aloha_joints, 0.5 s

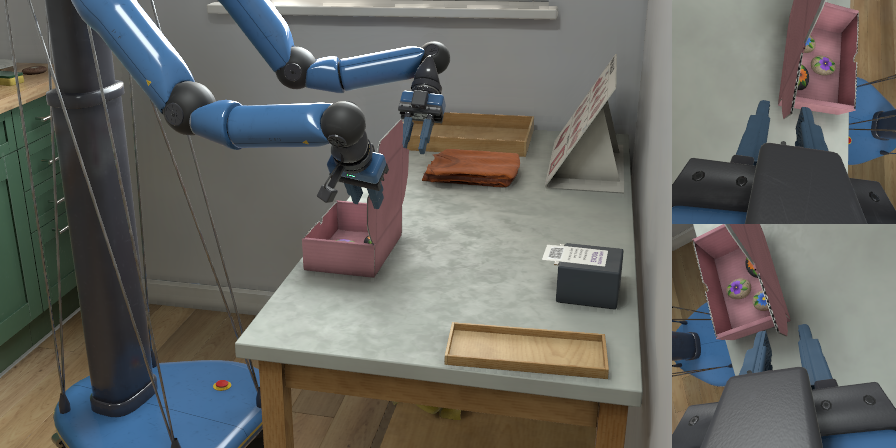R joints 4 36 62 38 -103 -85, 623 -119 955, -8 61 -79, 99 -1 -10, 32. L joints 19 28 73 43 -108 -90, 581 232 952, 3 -67 -74, -99 -11 5, 31. Torso joints 736. Base. Camera 1264 -1583 1530, -41 84 -37, 90 43 -3
[0.323, 0.483, 1.273, 0.748, -1.890, -1.569, 0.33, 0.068, 0.620, 1.084, 0.662, -1.794, -1.478, 0.34, 0.736, 0.000, 0.000, 0.000]

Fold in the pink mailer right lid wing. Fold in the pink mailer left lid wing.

[0.323, 0.483, 1.273, 0.748, -1.889, -1.570, 0.33, 0.078, 0.664, 0.963, 0.729, -1.780, -1.648, 0.34, 0.736, 0.000, 0.000, 0.000]
